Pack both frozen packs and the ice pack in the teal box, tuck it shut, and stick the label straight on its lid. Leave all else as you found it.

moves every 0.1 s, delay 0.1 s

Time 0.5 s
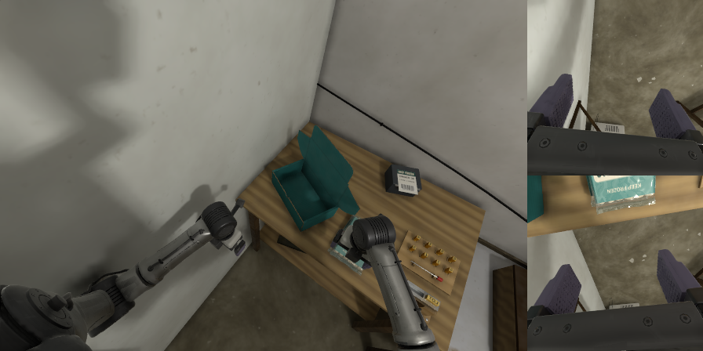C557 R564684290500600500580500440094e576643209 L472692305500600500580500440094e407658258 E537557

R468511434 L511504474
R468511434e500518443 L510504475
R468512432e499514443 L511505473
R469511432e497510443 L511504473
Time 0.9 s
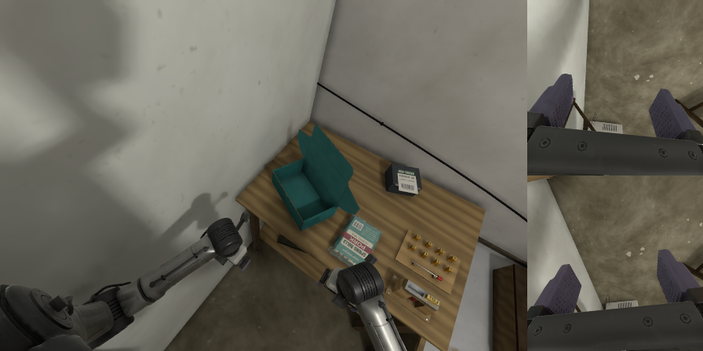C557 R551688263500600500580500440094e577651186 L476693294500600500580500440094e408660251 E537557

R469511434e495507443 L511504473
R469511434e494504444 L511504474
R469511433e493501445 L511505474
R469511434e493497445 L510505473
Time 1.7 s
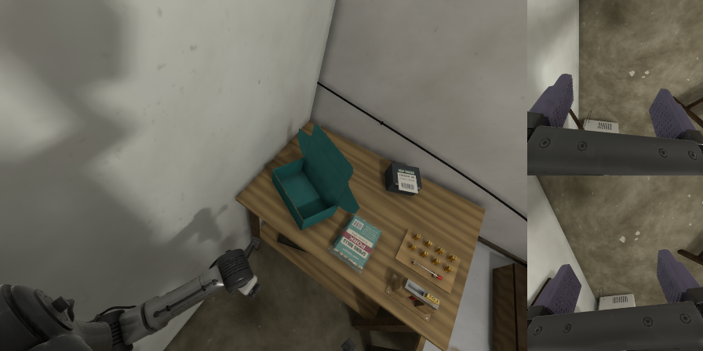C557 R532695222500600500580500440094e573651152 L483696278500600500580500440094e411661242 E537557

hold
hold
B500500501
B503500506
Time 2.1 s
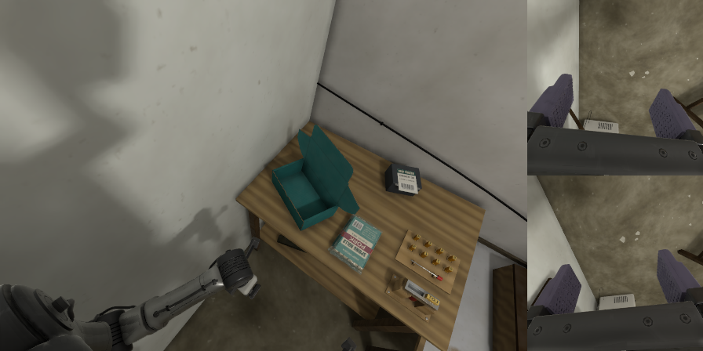C557 R532695223500600500580500440094e573652152 L483696278500600500580500440094e411661242 E537557

B509500514
B516500525
B523499535
B529498545
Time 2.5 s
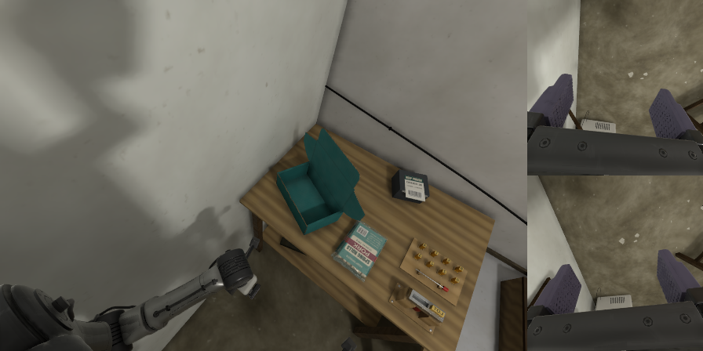C557 R532695223500600500580500440094e573652152 L483696278500600500580500440094e411661242 E537557

B535497554
B541496562
B546493569
B550490575
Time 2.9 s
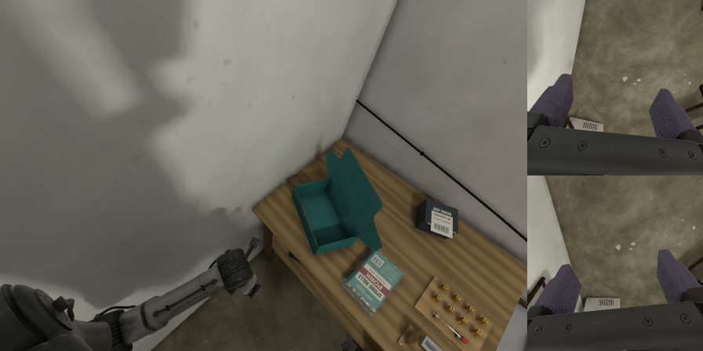C557 R532695223500600500580500440094e570652148 L483696278500600500580500440094e410661242 E537557

B552486579
B555483583
B556479585
B555475586
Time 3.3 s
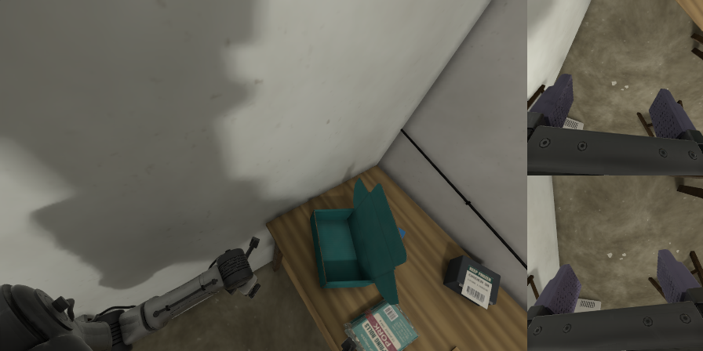C557 R532695223500600500580500440094e569652148 L483696278500600500580500440094e409661242 E537557

B553472586
B550470584
B547468582
B542467578
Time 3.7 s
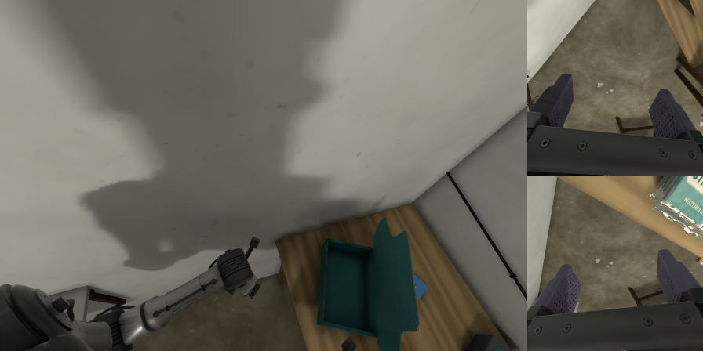C557 R532695223500600500580500440094e573652152 L483696278500600500580500440094e411661242 E537557

B536468572
B531470565
B526472558
B520475550
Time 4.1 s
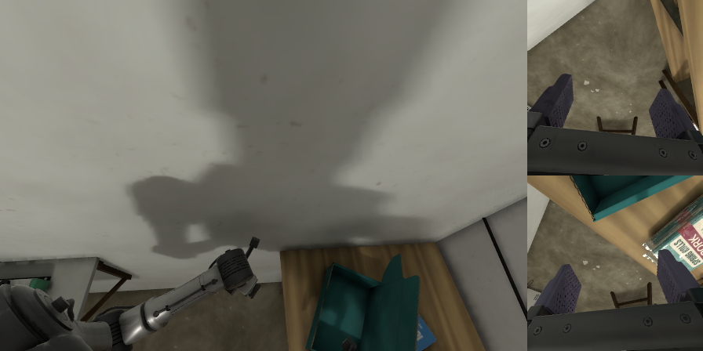C557 R532695223500600500580500440094e573652152 L483696278500600500580500440094e411661242 E537557

B515480541
B512485531
B508489521
B503494511
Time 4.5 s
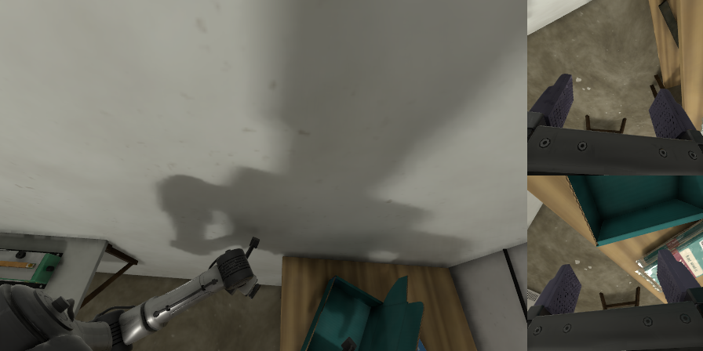C557 R532695223500600500580500440094e573652152 L483696278500600500580500440094e411661241 E537557

hold
hold
hold
hold
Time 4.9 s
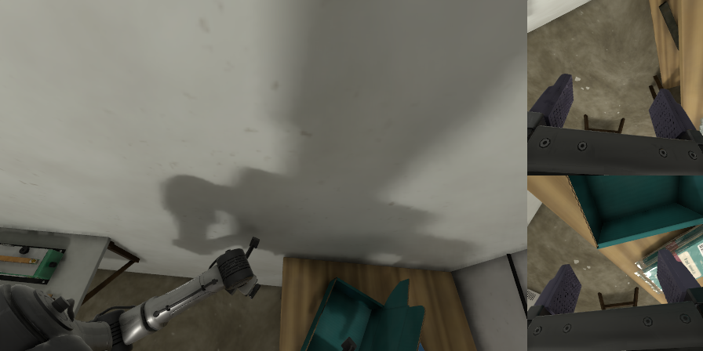C557 R532695223500600500580500440094e573652152 L483696278500600500580500440094e411661242 E537557

hold
hold
hold
E491501
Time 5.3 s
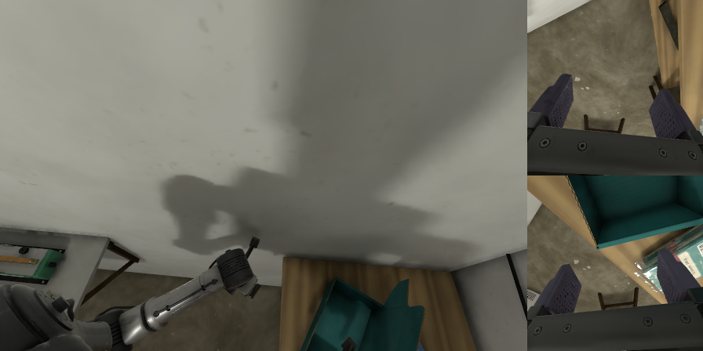C557 R532695223500600500580500440094e573652152 L483696278500600500580500440094e411661242 E537557

E470503
E441506
E408510
E378513
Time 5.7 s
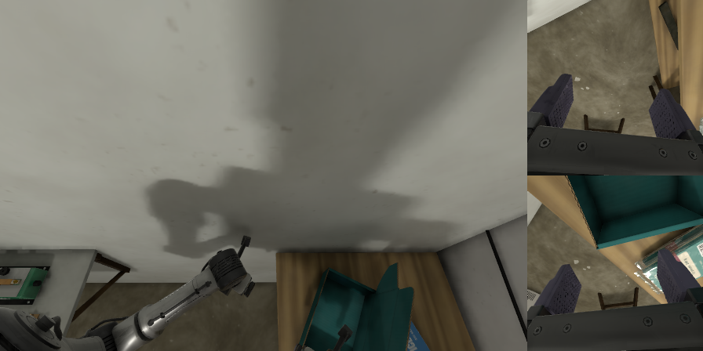C558 R533694227500600500587500452094e583651163 L477696276500600500588500452094e410661230 E529558

E355516
E340517
E335518
E338517
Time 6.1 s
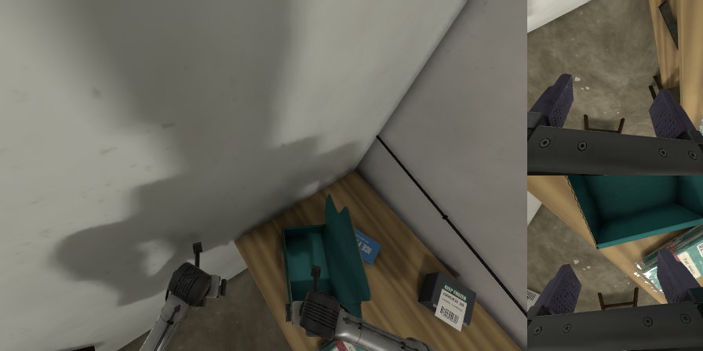C561 R530693247500600500600500508094e607650221 L456695256500600500600500508094e426660181 E495561

E351516
E373514
E403511
E437507
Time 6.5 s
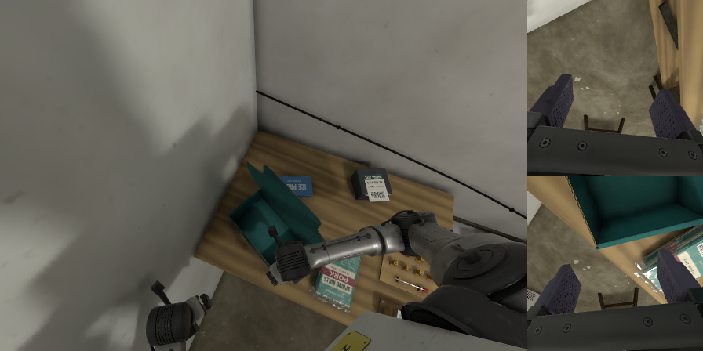C565 R514692263500600500574500567094e592649289 L451693225500600500574500567094e473658147 E458565

hold
hold
hold
hold
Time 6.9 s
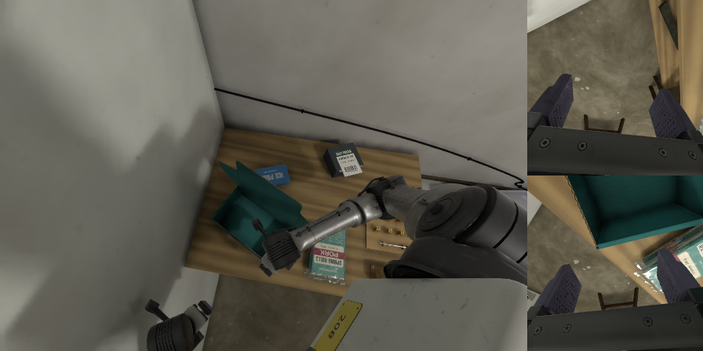C566 R511692264500600500566500575094e585649299 L452693219500600500566500575094e483658145 E451566

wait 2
R500502501500512500460
R500505502500524500460
R501506502500530500460
R501506502500530500460
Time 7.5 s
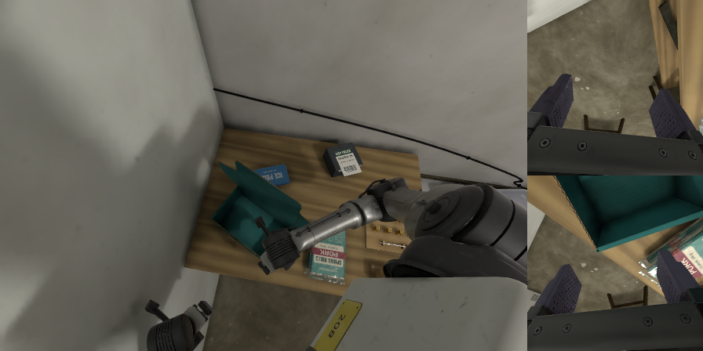C566 R511693265500600500580500560084e587650294 L452693219500600500566500575094e483658145 E451566

R501506503500530500460
R501506502500530500500
R501506502500529500500e507505480
R500506502500529500500e506504480
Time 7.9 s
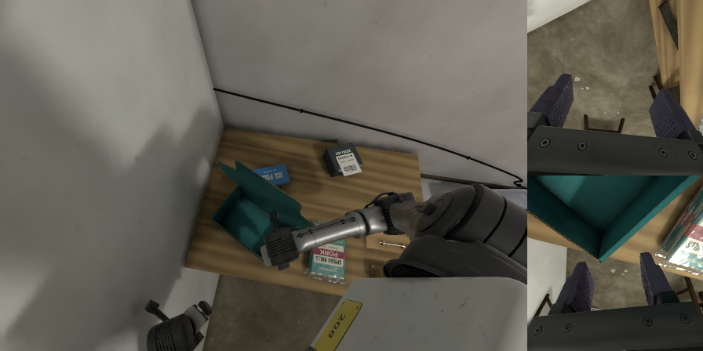C566 R511695266500600500598500521048e591653285 L452693219500600500566500575094e483658145 E451566

R500506503501530500500e505504478
R501506503501530500500e505504476
R501506502500530500500e505505475
R501505502500529500500e504504475
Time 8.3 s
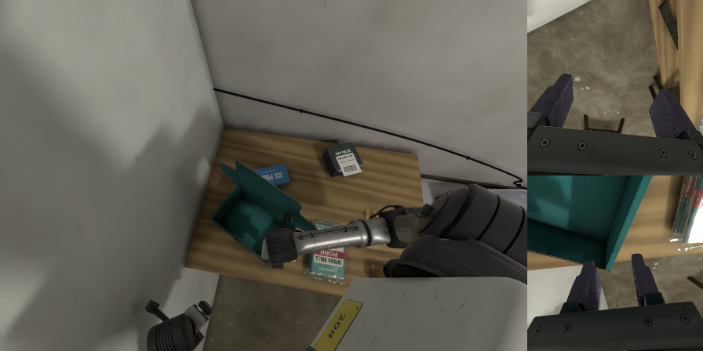C566 R511698267500600500599500484040e592654278 L452693219500600500566500575094e483658145 E451566

R500505502500529500500e502503474
R500505502500528500500e502503475
R500504502500518500500
hold
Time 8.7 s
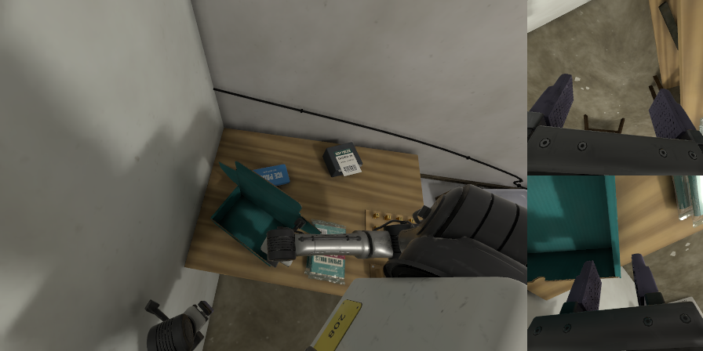C566 R512700268500600500584500446040e593655268 L452693219500600500566500575094e483658145 E451566

hold
R500500500501500500500
hold
hold
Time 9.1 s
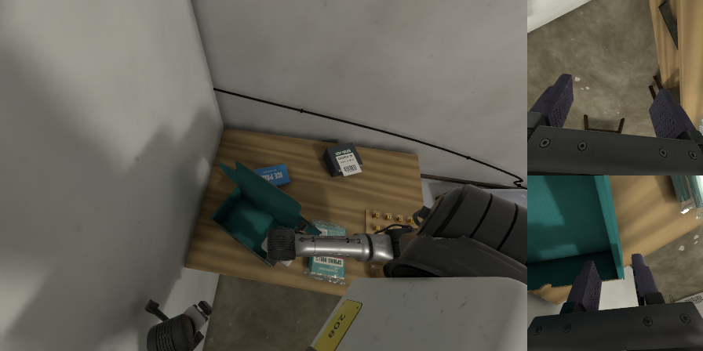C566 R512700268500600500580500441040e593656266 L452693219500600500566500575094e483658145 E451566

R500512500
R500525500
R501530499
R500527499
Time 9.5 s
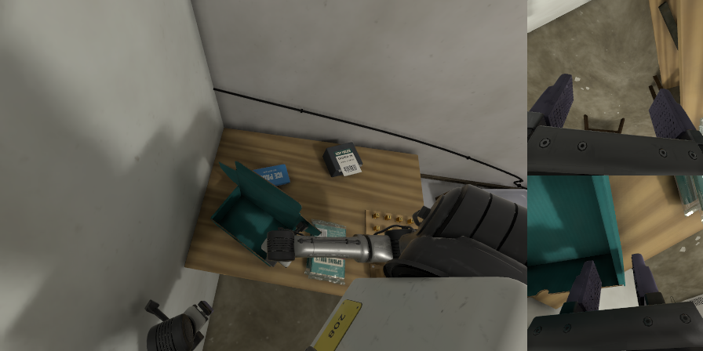C566 R512707268500600500581500441040e593656265 L452693219500600500566500575094e483658145 E451566

R500525500
R500523501
R500515501
hold
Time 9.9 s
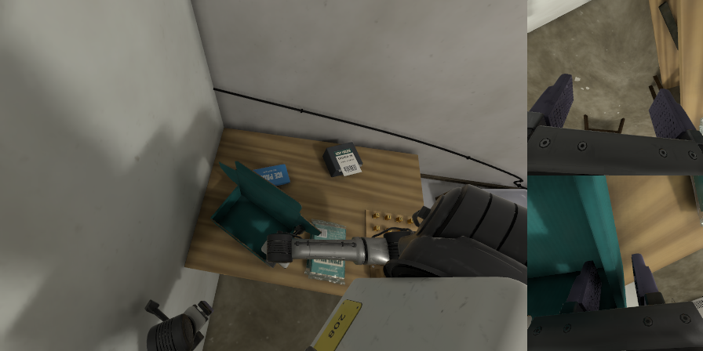C566 R512716268500600500581500441040e592656265 L452693219500600500566500575094e483658145 E451566

R500500500
R500499500500500500460
hold
R500500500
hold
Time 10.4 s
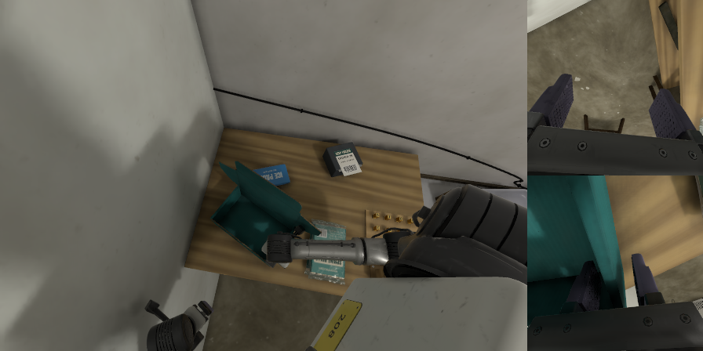C566 R512717268500600500581500441040e592656264 L452693219500600500566500575094e483658145 E451566

hold
hold
hold
hold
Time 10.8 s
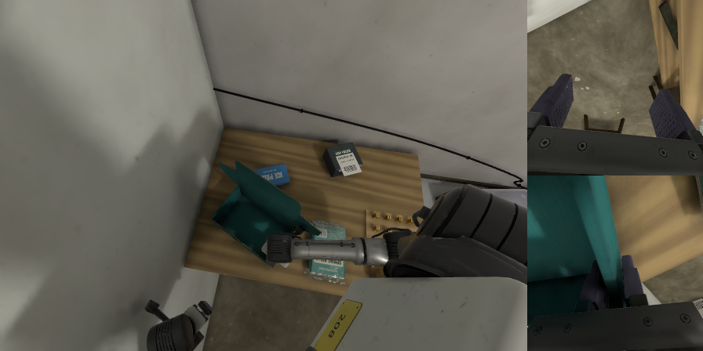C566 R512717268500600500581500441015e592656264 L452693219500600500566500575094e483658145 E451566

hold
hold
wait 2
R503500501500497500500e503498507
R507500503500494500500
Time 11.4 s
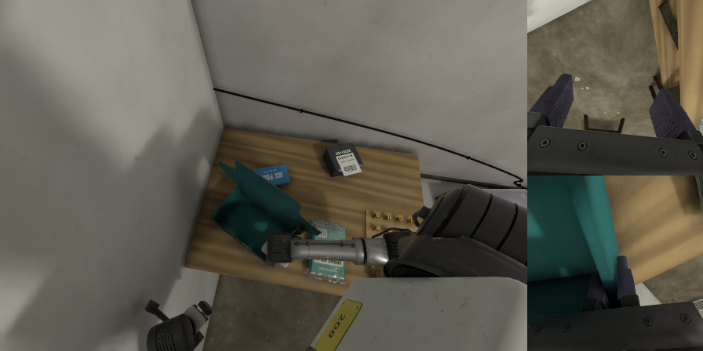C566 R512717268500600500581500442009e592656265 L452693219500600500566500575094e483658145 E451566

R513500506500489500500
R517500509500484500500
R520500512500480500500
R521500516500477500500
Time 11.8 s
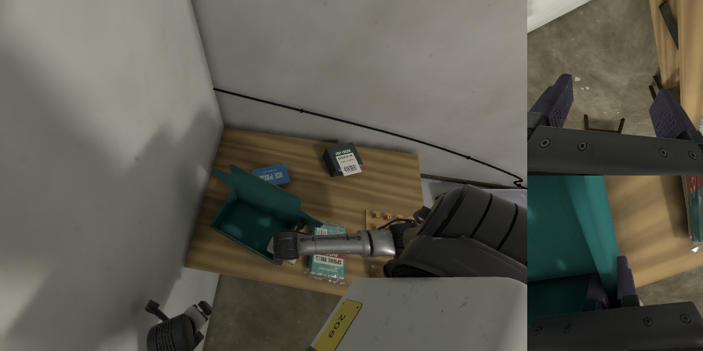C566 R518717271500600500592500460009e598653273 L452693219500600500566500575094e483658145 E451566

R520500518499476500500
R517500520500476500500e512485535
R513500522500476500500
R510500523500475500500
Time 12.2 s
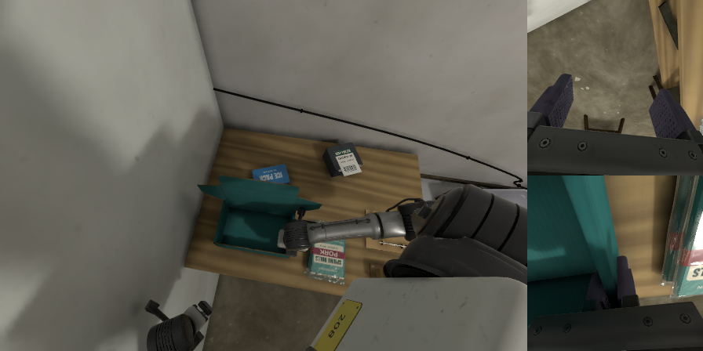C566 R525717279500600500600500494009e603647287 L452693219500600500566500575094e483658145 E451566

R507500524500476500500
R505500524500476500500
R501500526500476500500
R498500526500476500500
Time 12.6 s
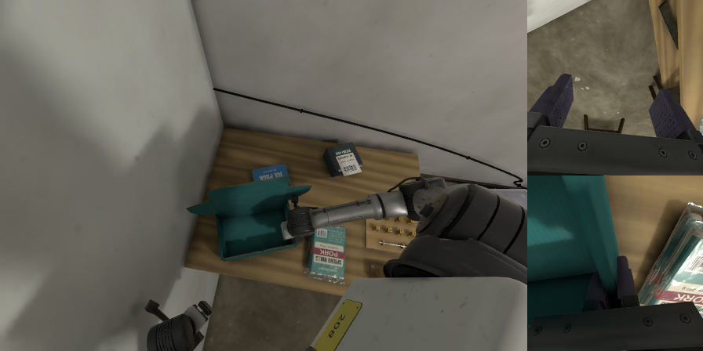C566 R527717289500600500596500528009e603641298 L452693219500600500566500575094e483658145 E451566

R494500526500476500500
R492500526500476500500
R488500526500476500500
R485500526500476500500
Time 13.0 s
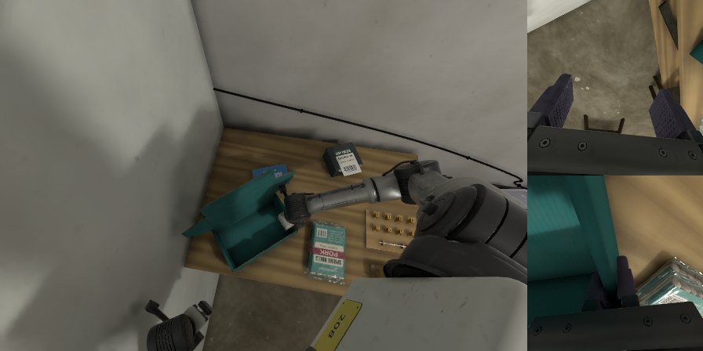C566 R524717300500600500581500559009e599638308 L452693219500600500566500575094e483658145 E451566

R482500525500476500500
R479500524500476500500
R476500523500475500500
R474500521500476500500
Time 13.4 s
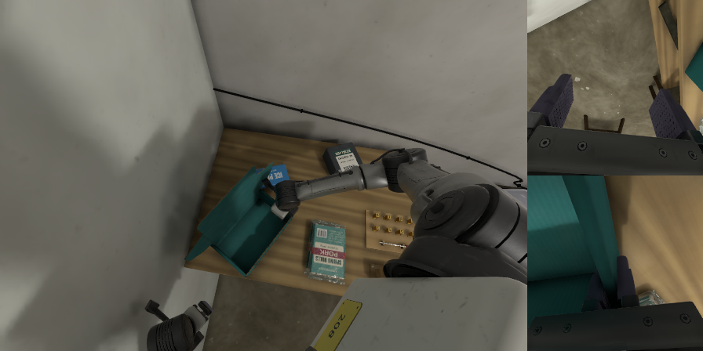C566 R517717309500600500559500581009e593637313 L452693219500600500566500575094e483658145 E451566

R475500518500479500500
R477500515500482500500
R483500510500486500500
R488500506500491500500
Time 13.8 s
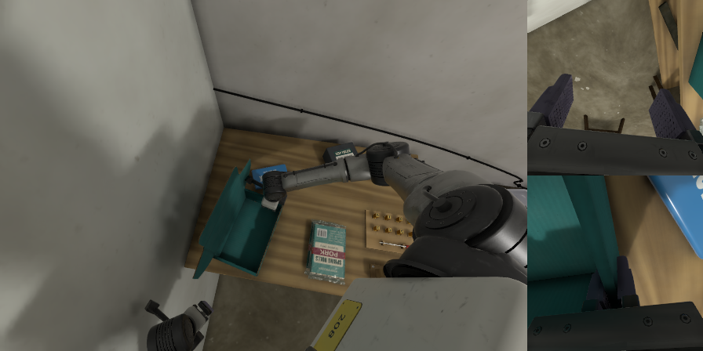C566 R507717316500600500534500594009e583637318 L452693219500600500566500575094e483658145 E451566

R494500503500495500500
hold
R500500500
hold
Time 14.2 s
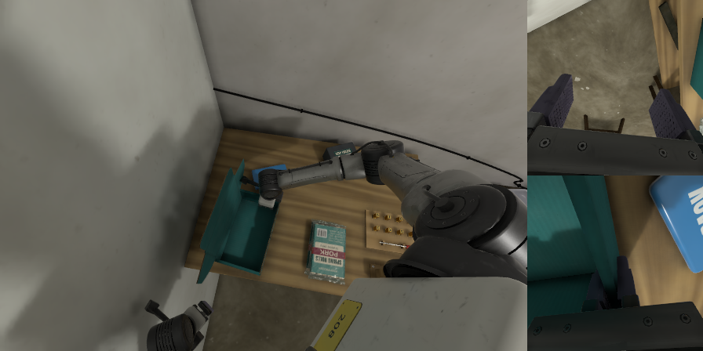C566 R505717317500600500528500596009e580637319 L452693219500600500566500575094e483658145 E451566

hold
hold
R500500500500500500510
R500500500500500500507
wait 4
R500491500500500500520e501495506
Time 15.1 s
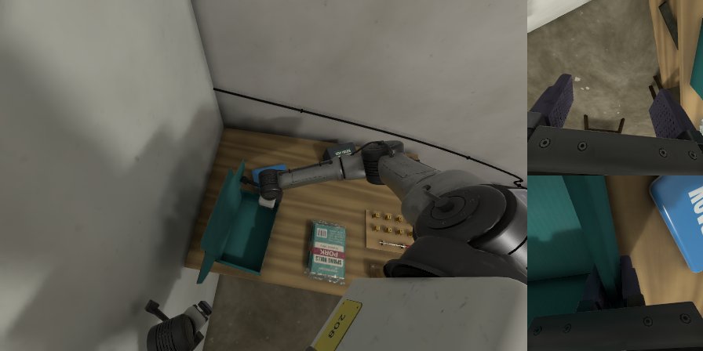C566 R505717317500600500528500596016e580637319 L452693219500600500566500575094e483658145 E451566

R500475500
R500462501
R500457500
R500466500
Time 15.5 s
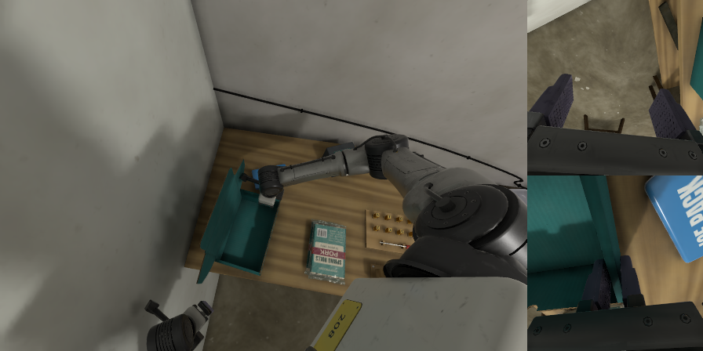C566 R505708317500600500528500596016e582633322 L452693219500600500566500575094e483658145 E451566

R500483500
hold
hold
R500500500
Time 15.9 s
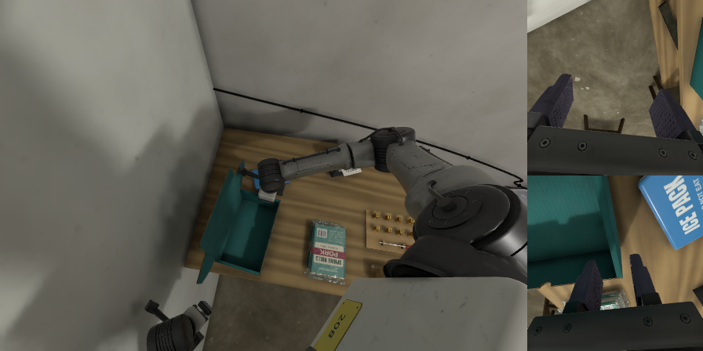C566 R505699317500600500528500596036e583630325 L452693219500600500566500575094e483658145 E451566

hold
hold
hold
R502503523500491500540
R504507545500482500540
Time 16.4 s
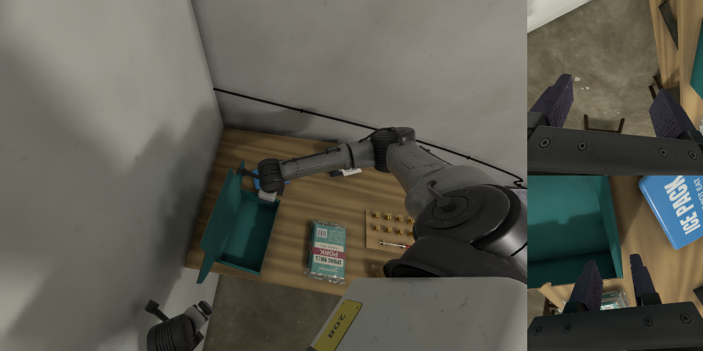C566 R505699317500600500527501596036e583630325 L452693219500600500566500575094e483658145 E451566

R504517554501477500540
R503528547500477500540
R503534545500476500540
R503529547500478500539
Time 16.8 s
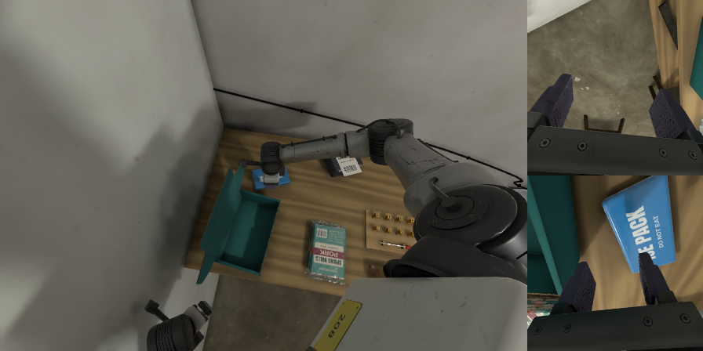C566 R507710340500600499491501600064e579627329 L452693219500600500566500575094e483658145 E451566

R503517533501486500500
R501506513
hold
hold
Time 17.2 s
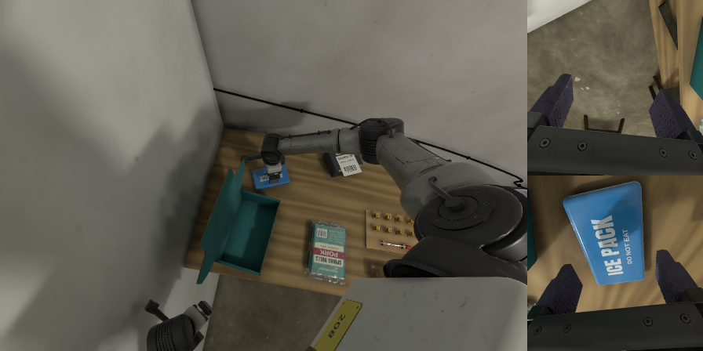C566 R507714349500600500479500598094e576627329 L452693219500600500566500575094e483658145 E451566

hold
hold
hold
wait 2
R500512499
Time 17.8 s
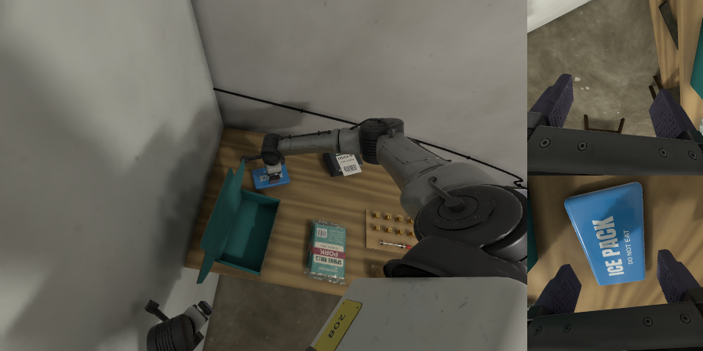C566 R507714348500600500479500598094e576627329 L452693219500600500566500575094e483658145 E451566

R500523499
R500527497
R499523499500499500500
R500521500
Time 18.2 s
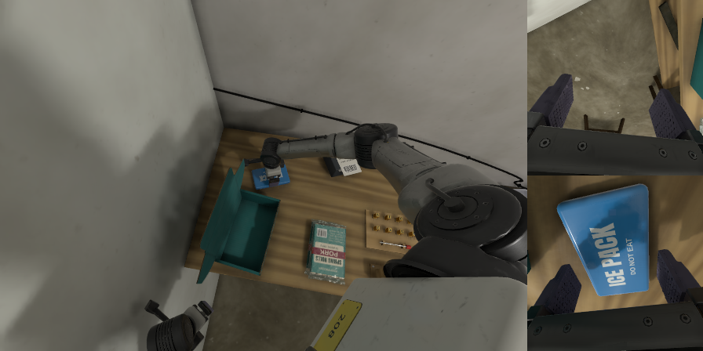C566 R507721348500600500479500598094e573630327 L452693219500600500566500575094e483658145 E451566

R500519500
R500513500
hold
hold
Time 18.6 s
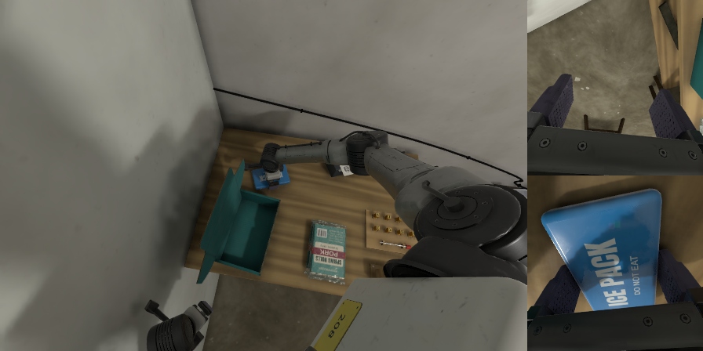C566 R507729348500600500478500598094e568634324 L452693219500600500566500575094e483658145 E451566

R500499500500500500460
R500500499500500500460
R500500499500500500460
R500500500
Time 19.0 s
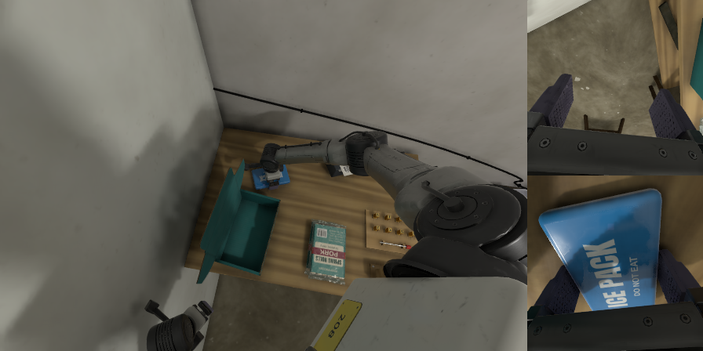C566 R507729348500600500478500598094e568634324 L452693219500600500566500575094e483658145 E451566

hold
R500500500500500500490
R500500500500500500490
R500500500500500500490
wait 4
R500472499
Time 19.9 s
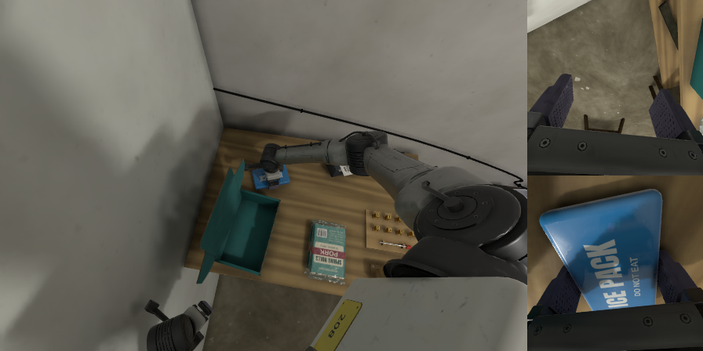C566 R507729348500600500478500598090e568634324 L452693219500600500566500575094e483658145 E451566

R501446496500502500500
R504438491500510500500e533472518
R506451482499518500500e528479510
R506461472499525500500e525486504
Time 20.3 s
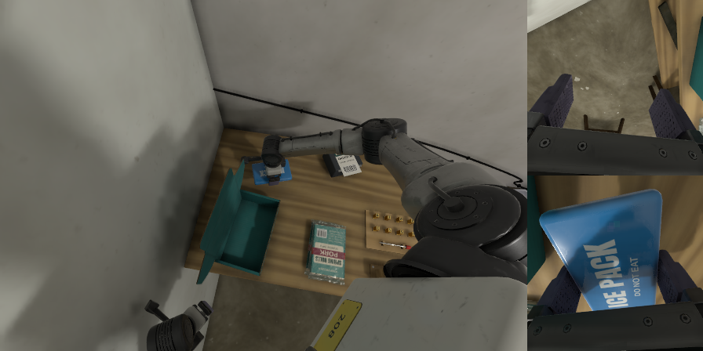C566 R508711345500600500487500599090e577627329 L452693220500600500566500575094e483658144 E451566

R507467469500528500500
R505472467500530500500
R501477464500530500500
R496484460499530500500
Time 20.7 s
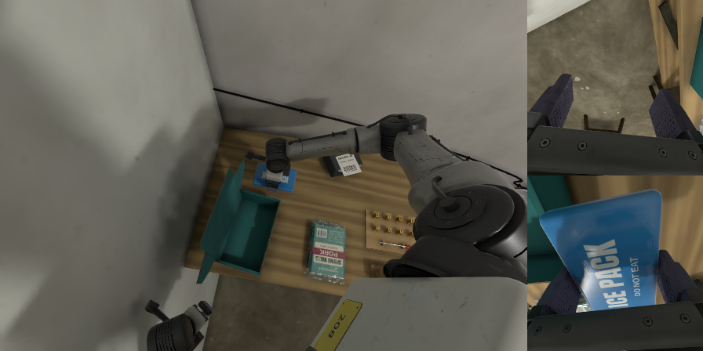C566 R511698332500600500526500596090e587623329 L452693219500600500566500575094e483658145 E451566

R493490458500530500500
R489495457500530500500
R487498456500529500500
R485500455499530500500
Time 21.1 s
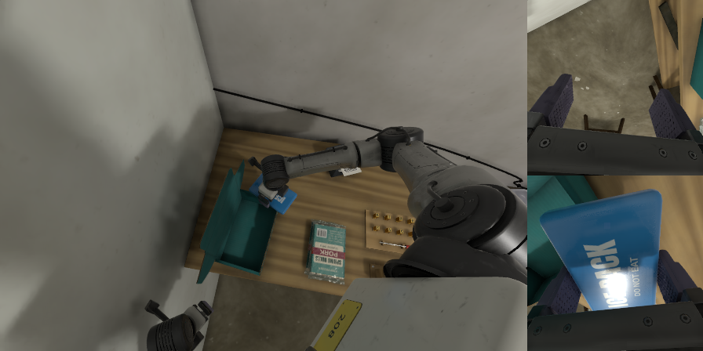C566 R507694313500600500567500574090e586632322 L452693219500600500566500575094e483658145 E451566

R486500455500530500500
R486500455500530500500
R486499455500529500500
R486500458500529500500
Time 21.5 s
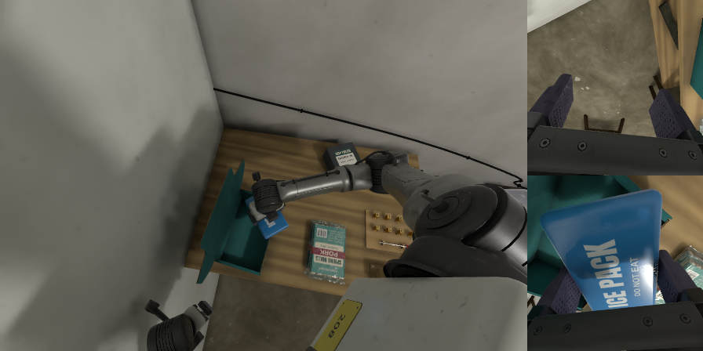C566 R501694295500600500592500539090e581643310 L452693219500600500566500575094e483658145 E451566

R486500461500529500500
R485502471500530500500e485520469
R483504483500530500500
R480507506500529500500
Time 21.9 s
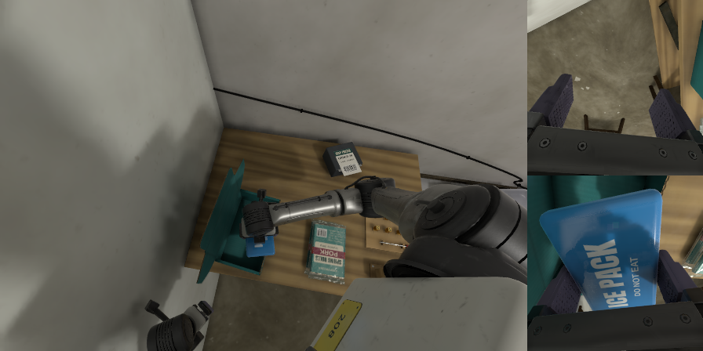C566 R495695282500600500600500498090e575652297 L452693219500600500566500575094e483658145 E451566

R479509521500527501500
R485506521500518501500
R494502509
hold
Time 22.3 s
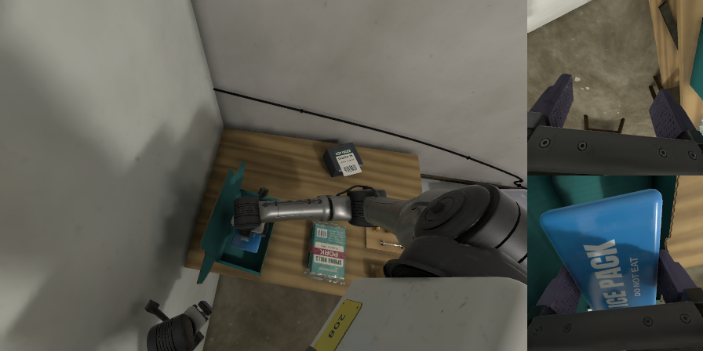C566 R489698288500600500596500472090e571654293 L452693219500600500566500575094e483658145 E451566

hold
R496517501
R493534501
R494544500e491504493
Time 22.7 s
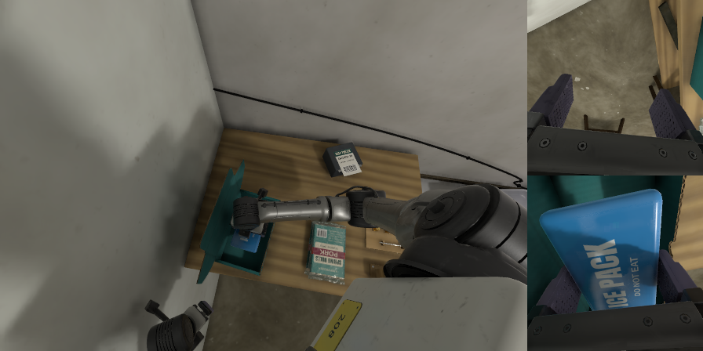C566 R488703289500600500596500473090e570654293 L452693219500600500566500575094e483658145 E451566

R497542500e493503494
R499540501e493503494
R499536500e492503493
R499530500e493503494
